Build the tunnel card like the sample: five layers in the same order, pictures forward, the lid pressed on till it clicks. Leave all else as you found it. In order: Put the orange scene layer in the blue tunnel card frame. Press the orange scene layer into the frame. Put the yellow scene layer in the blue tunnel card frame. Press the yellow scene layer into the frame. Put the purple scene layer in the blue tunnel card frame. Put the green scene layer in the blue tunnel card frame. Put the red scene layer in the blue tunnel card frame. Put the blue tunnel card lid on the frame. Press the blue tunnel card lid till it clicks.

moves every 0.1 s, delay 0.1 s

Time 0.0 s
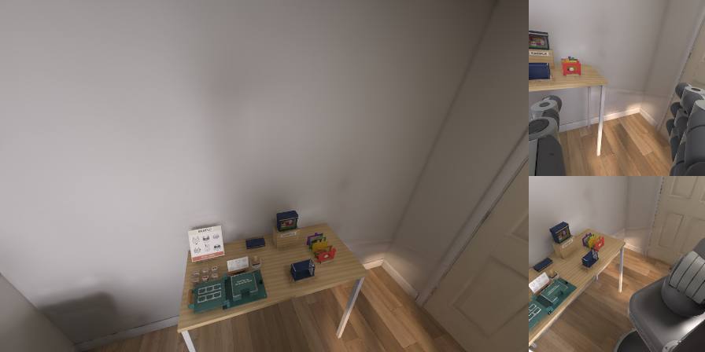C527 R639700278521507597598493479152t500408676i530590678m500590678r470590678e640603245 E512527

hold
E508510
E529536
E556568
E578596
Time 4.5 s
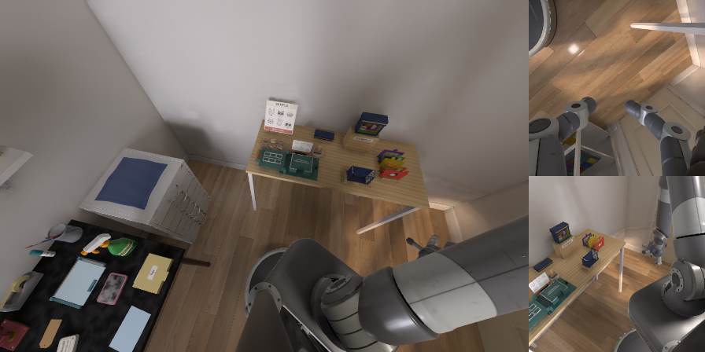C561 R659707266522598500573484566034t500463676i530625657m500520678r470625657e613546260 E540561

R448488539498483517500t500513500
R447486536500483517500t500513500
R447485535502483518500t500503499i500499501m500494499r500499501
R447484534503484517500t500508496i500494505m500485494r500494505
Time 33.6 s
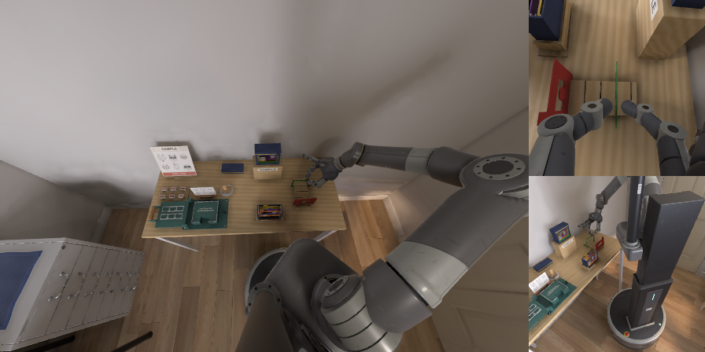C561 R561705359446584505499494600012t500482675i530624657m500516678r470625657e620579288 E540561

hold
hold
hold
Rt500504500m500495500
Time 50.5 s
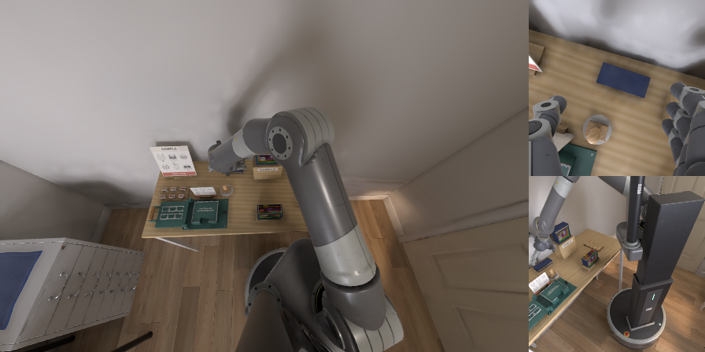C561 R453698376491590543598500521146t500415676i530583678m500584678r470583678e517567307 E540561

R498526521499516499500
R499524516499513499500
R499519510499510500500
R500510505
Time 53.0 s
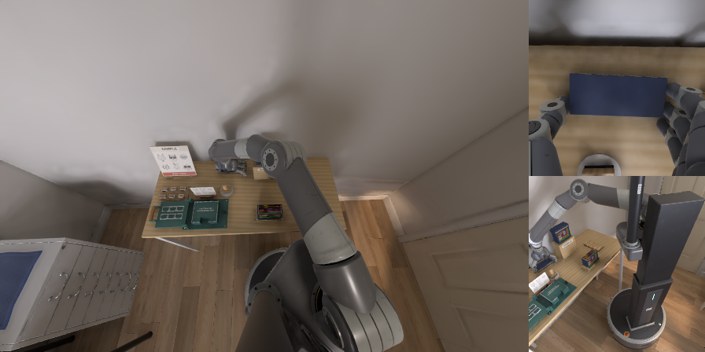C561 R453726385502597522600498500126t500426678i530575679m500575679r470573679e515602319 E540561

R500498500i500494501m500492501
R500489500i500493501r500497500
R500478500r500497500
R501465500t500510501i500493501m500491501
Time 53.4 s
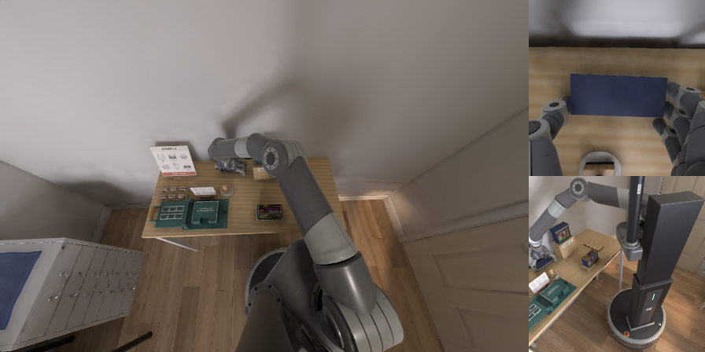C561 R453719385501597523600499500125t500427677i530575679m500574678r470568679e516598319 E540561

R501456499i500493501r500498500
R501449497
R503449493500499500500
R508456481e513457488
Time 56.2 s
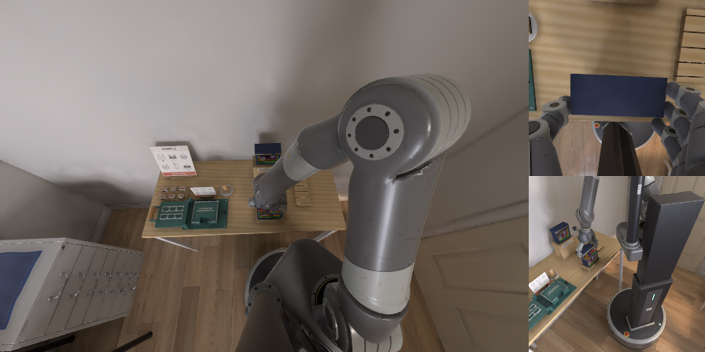C561 R506695317503599517600496504124t500427677i530575679m500574678r470566679e540537287 E540561

R502516491
R500513498
R500508500
R502503498
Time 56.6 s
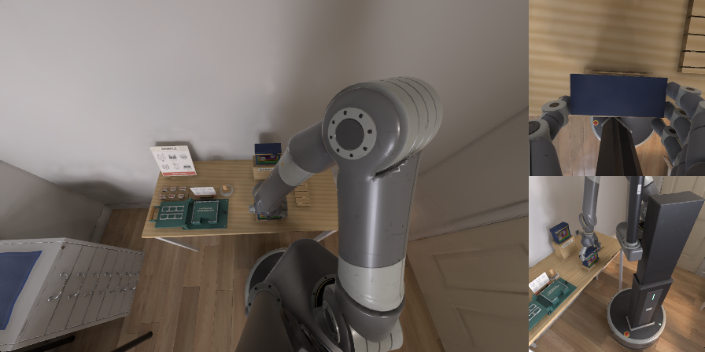C561 R507701315503599516600496504125t500427677i530575679m500575678r470566679e536540290 E540561

R504501496
R504500496
R504500497
R503500498502500501500
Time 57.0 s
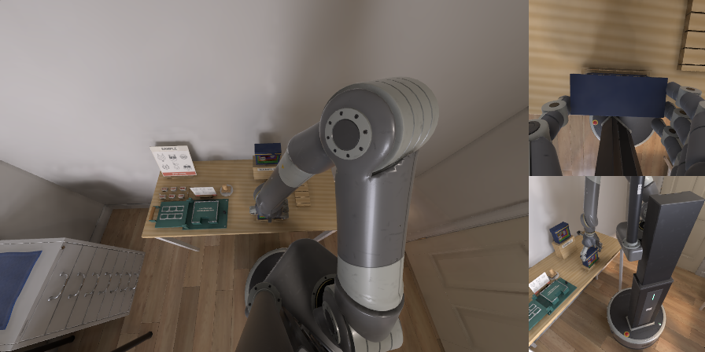C561 R508701313503599516600496504125t500426677i530575679m500575678r470566679e536540289 E540561

R502502497504500502500
R501503497505500502500e493500499
R500503498505500502500e497502502
R499502500504500502500
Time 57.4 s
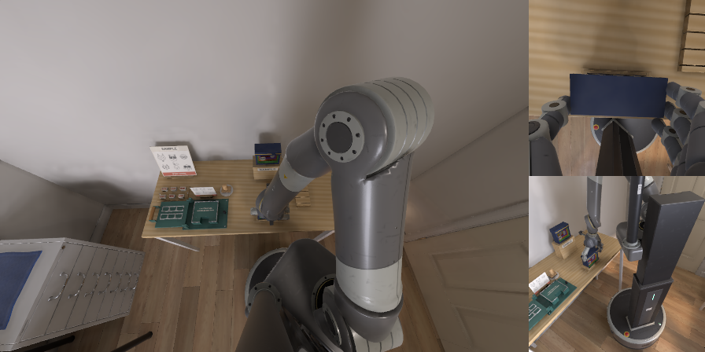C561 R508702313500597523600499504125t500426677i530575679m500575678r470566679e534540289 E540561

R499501501
hold
hold
hold
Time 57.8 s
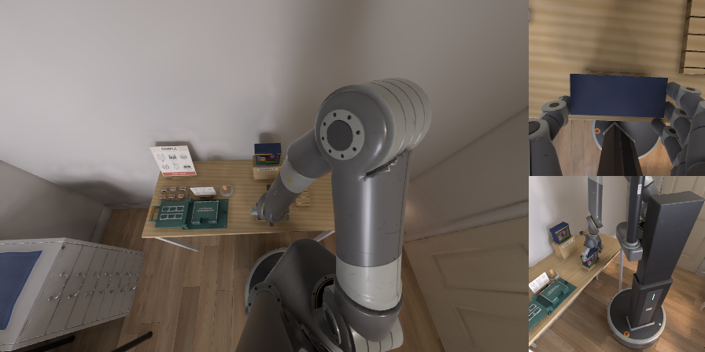C561 R508703313499597524600500504125t500426677i530575679m500575678r470566679e534540290 E540561

hold
Rt500505501i500496501m500495501
Rt500501500i500500501m500500501
Rt500498500i500502500m500502500r500502500
R500500500t500497500i500502500m500502500r500503500
Rt500496500i500503500m500503500r500505500
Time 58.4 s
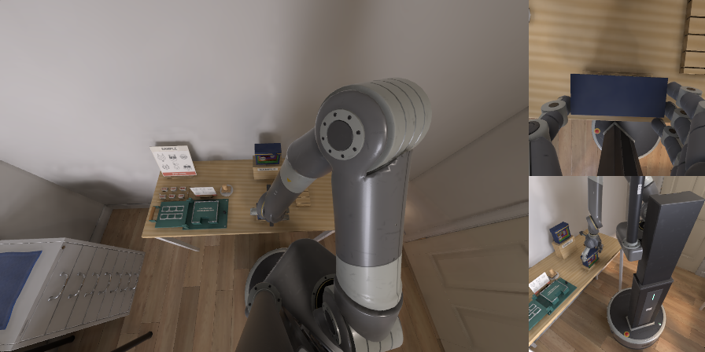C561 R508703313499597524600500504129t500425677i530577679m500577678r470567679e534540290 E540561

Rt500492500i500507500m500507500r500512500
Ri500505500m500504500r500511500
Rt500495499i500501499r500508499
Rr500504499
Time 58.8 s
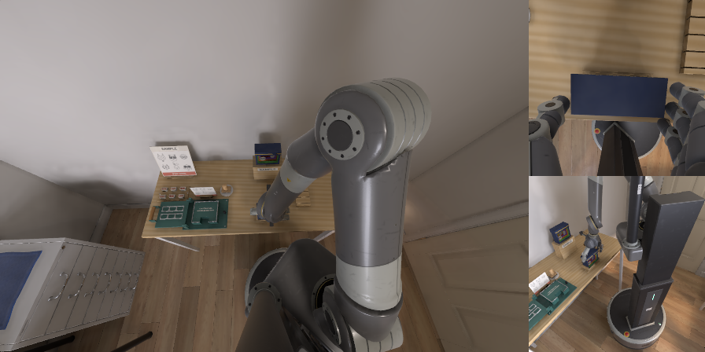C561 R508703313499597524600500504142t500417677i530583679m500583678r470580679e534540290 E540561

hold
R500495500
R500487500
R500481499
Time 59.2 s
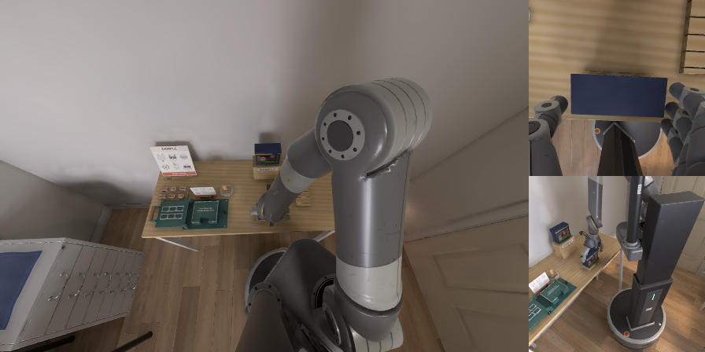C561 R508701313499597524600500504143t500416676i530582678m500582678r470582679e534538286 E540561

R500481499
R500486500
R500494501
hold
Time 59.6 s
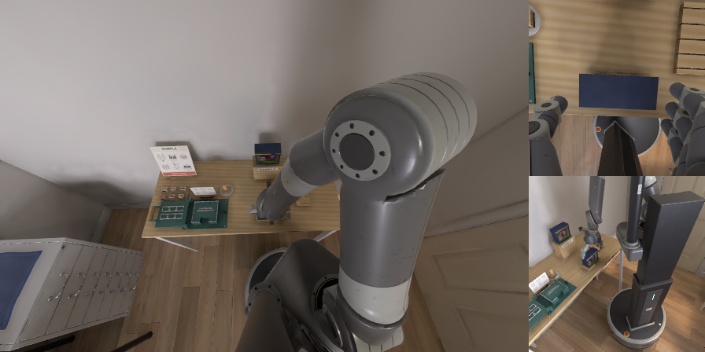C561 R508694313499597525600500504143t500416676i530582678m500582678r470582679e534533279 E540561

hold
hold
R500500499499495499500t500509500i500491501m500492500r500493500
R501500498499489499500t500512500i500487501m500488500r500489500e498499498
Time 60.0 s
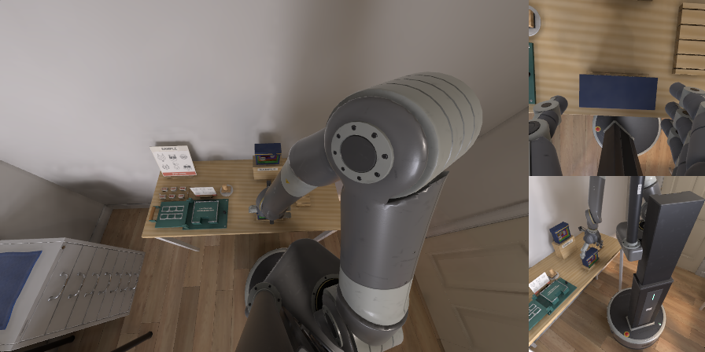C561 R508694313499597524600499505142t500417676i530581678m500582678r470581679e534533279 E540561

R501500498498485498500t500511500i500488500m500489500r500490500
R501500498498483498500i500489500m500489500r500490500
R500500498498483498500t500504500i500489500m500489500r500490500
R501501497498483498500t500505500i500489500m500489500r500490500e505500502
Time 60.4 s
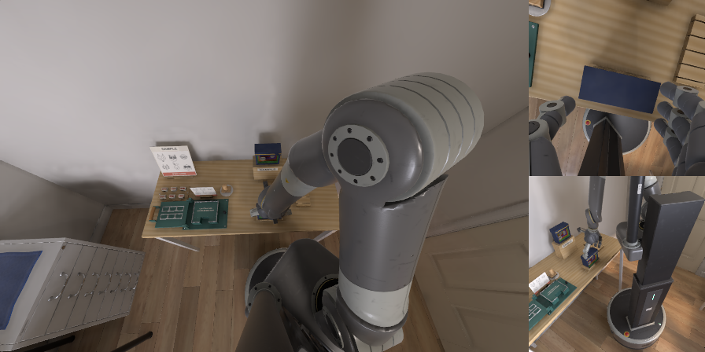C561 R508694312497598521595497531113t500429676i530564678m500565678r470566679e533532278 E540561

R500500497498482498500t500507500i500489500m500489500r500490500
R501500497497482498500t500508500i500489500m500488500r500489500
R501500498498482498500t500509500i500488500m500488500r500489500
R501501498498482497500t500510500i500490500m500489500r500489500
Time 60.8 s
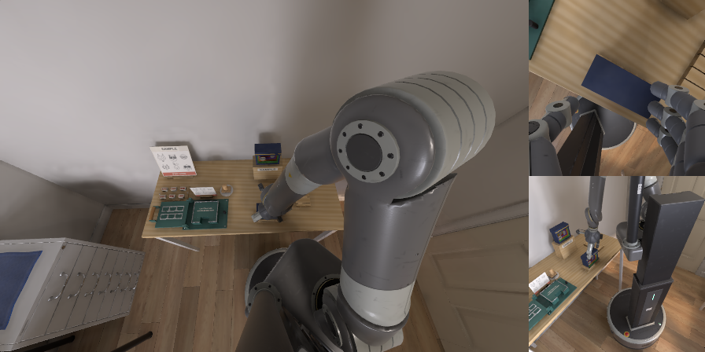C561 R508694311495598517585495553094t500435677i530552678m500552678r470554679e537533280 E540561

R500501498498482497500t500510500i500495500m500495500r500496500
R500500498497482498500t500510500i500497500m500496500r500495500
R501500497497482498500t500510500m500498500r500496500
R501501497498482498500t500499500m500499500r500499500
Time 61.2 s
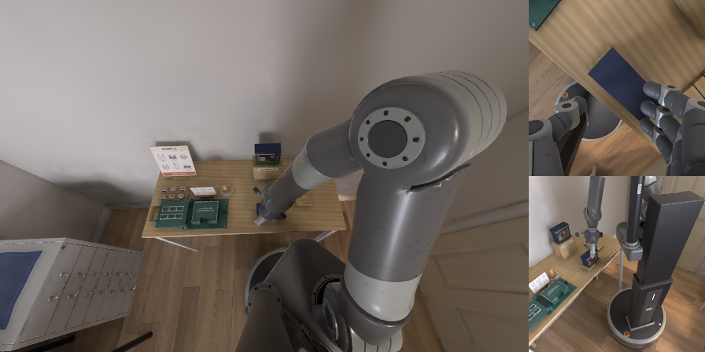C561 R508695310495599511564495576073t500448677i530544678m500544678r470546679e546535284 E540561

R500501498498482498500t500502499i500497499m500497499r500497499
R500500498498482498500t500503500i500499500m500499500r500498500
R500500498498482498500r500499500
R500501497497482498500t500505500i500501500m500501500
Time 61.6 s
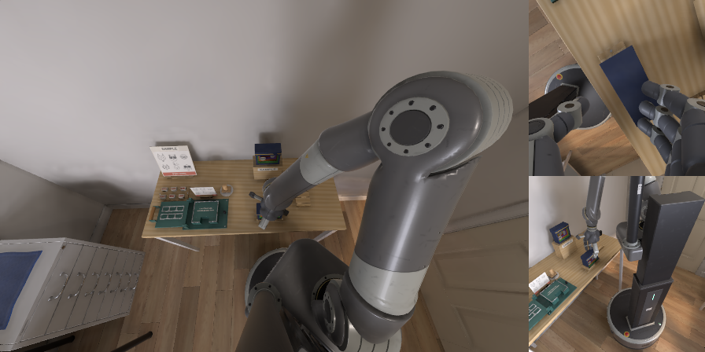C561 R509695309496600508544495590070t500450676i530543678m500543678r470544678e552537288 E540561

R500501497497483498500t500503500i500499500m500499500r500498500
R501500498498483498500t500506499i500497500m500497500r500496500
R501500498498482498500t500502500i500501500m500501500r500500499
R500501498498483498500i500501500m500501500r500501500
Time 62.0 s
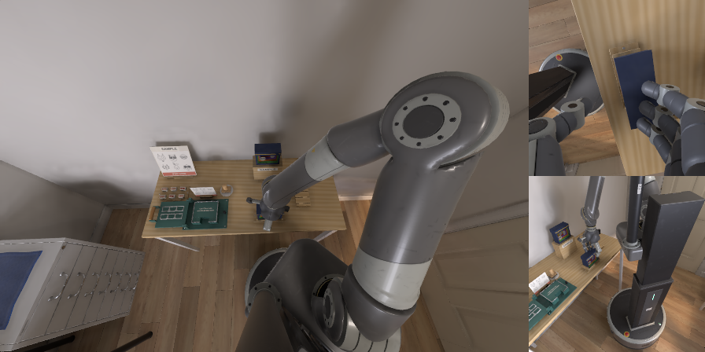C561 R509695307498600503514498599063t500455676i530542678m500542678r470541678e559541292 E540561

R500503498498485498500t500499500r500502500
R500504498498488498500i500501500
R500507499499493499500
R500510499
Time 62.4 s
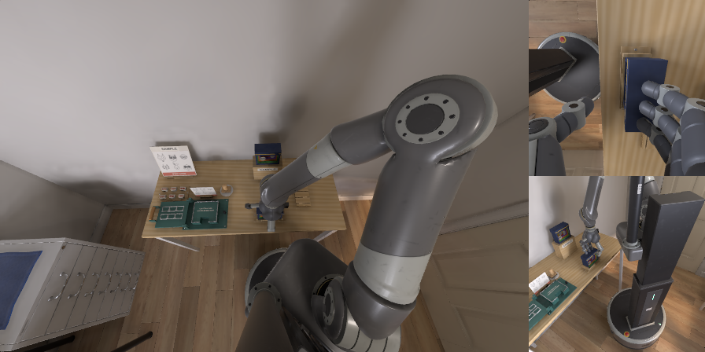C561 R509696307500600500497500600065t500454676i530543678m500543678r470543678e561544296 E540561

R500510499
R500510499
R500510499
Rm500502501r500501501
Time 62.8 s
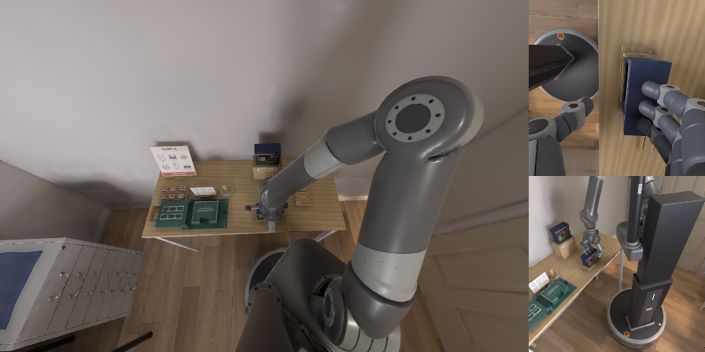C561 R508698307500600502496498600065t500454676i530543677m500542677r470543677e558544297 E540561

Rr500502501
R500509499i500502501
R500507499t500496500i500506502m500507502r500506502
R501498499497500503500t500488500i500517501m500517501r500517501
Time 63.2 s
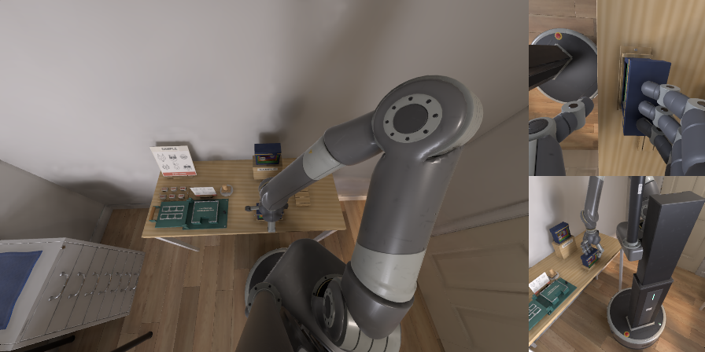C561 R509698307500600503496497600065t500454676i530542677m500542677r470542677e558544296 E540561

R502487500497500507500i500519501m500519501r500519501
R506481501498500509500i500511500m500512500e532489481
R511479501499501509500i500501499m500501499r500501499e533488476
R513481501500501509500i500497500m500497500r500496500e540493478
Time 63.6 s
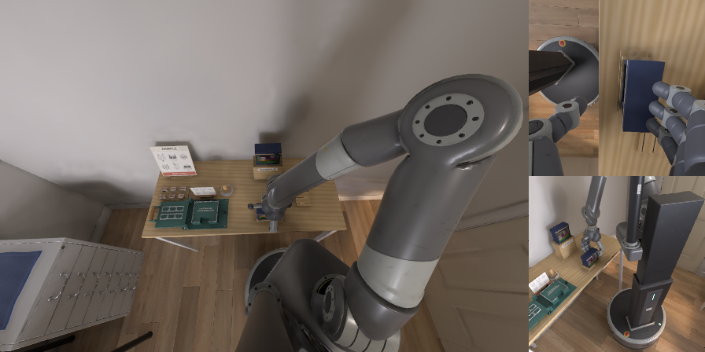C561 R511691307489599502496498600093t500443676i530559678m500559678r470560678e569539288 E540561

R518487504500500509500i500497500m500497500r500496500e545500481
R524492505500500509500i500498500m500498500e548506482
R525494505500501509500e552511482
R525494504500501509500e554516480
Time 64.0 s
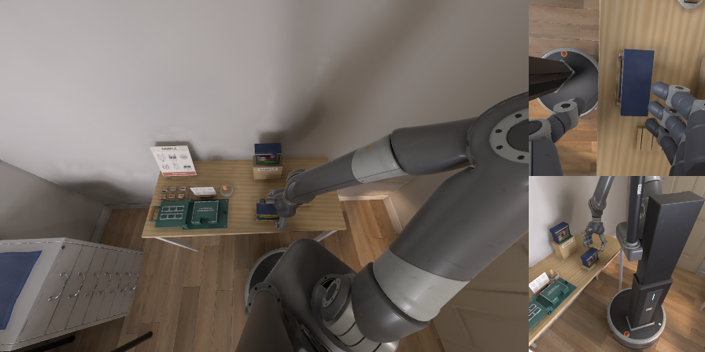C561 R520686309475597503497497600090t500443676i530556678m500556678r470556678e590541279 E540561

R526495505500500509500e556521476
R527496506500500509500e556525472
R528495506501501508500e555529468
R530495506501501509500e555535462
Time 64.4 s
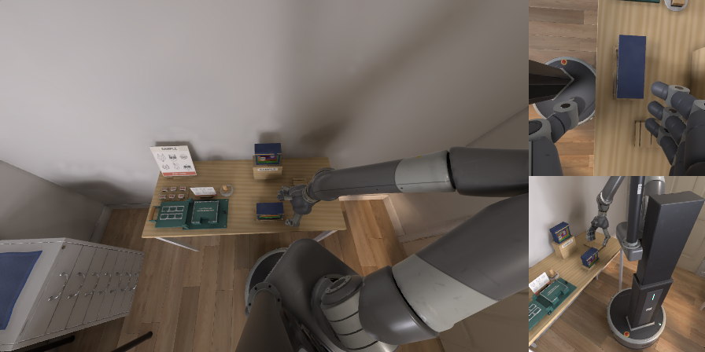C561 R530684311464593503498496600090t500443676i530556678m500556678r470556678e615551267 E540561

R534495507501501510500e554542455
R536495507501500511500e549547452
R531495506500500510500e540547457
R524496505500501508500e529543466
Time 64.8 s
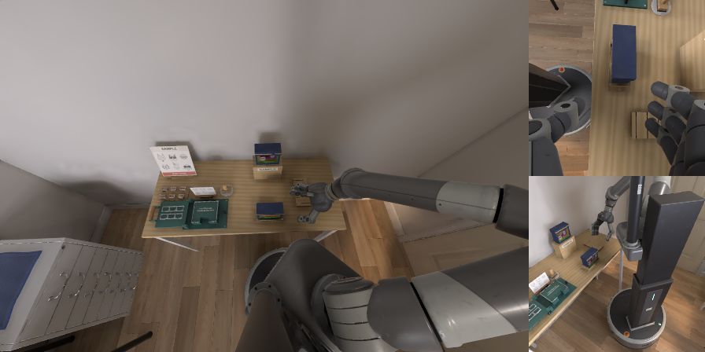C561 R544681314450586505499494600090t500443676i530556678m500556678r470556678e636571247 E540561

R513498504e516527481
R504500501500500501500e505509494
hold
hold
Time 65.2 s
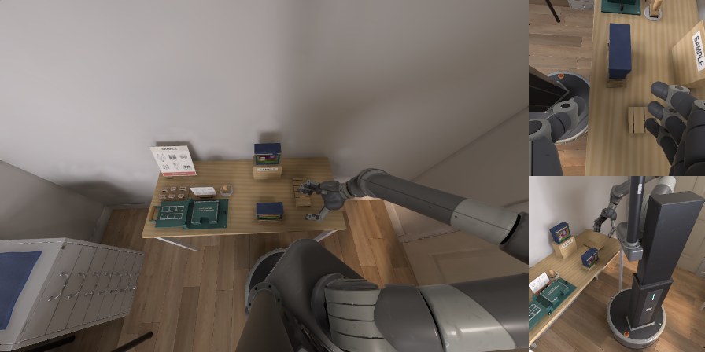C561 R549680315445583505500494600090t500443676i530556678m500556678r470556678e640578241 E540561

hold
R500500500
hold
hold
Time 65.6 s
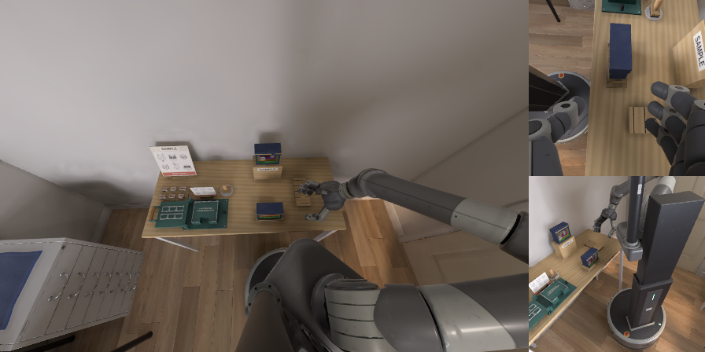C561 R549680315445584505500494600090t500443676i530556678m500556678r470556678e640578242 E540561

hold
hold
hold
hold
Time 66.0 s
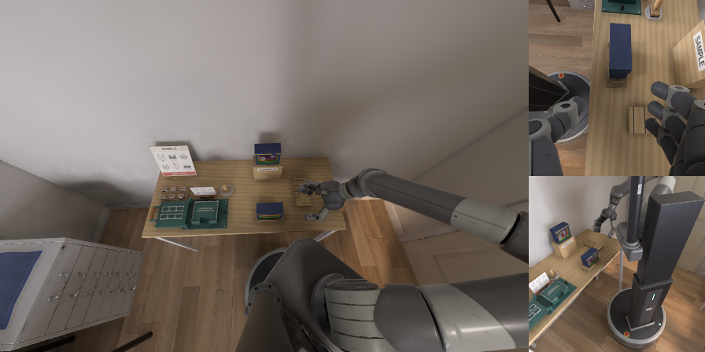C561 R549680315445584505500494600090t500443676i530556678m500556678r470556678e640578242 E540561

hold
hold
hold
hold
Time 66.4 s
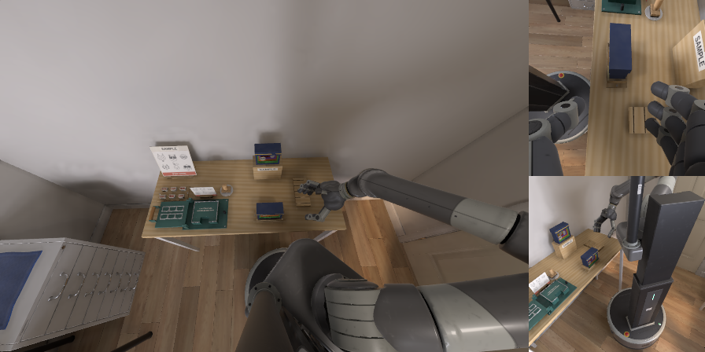C561 R549680315445584505500494600090t500443676i530556678m500556678r470556678e640578242 E540561

done
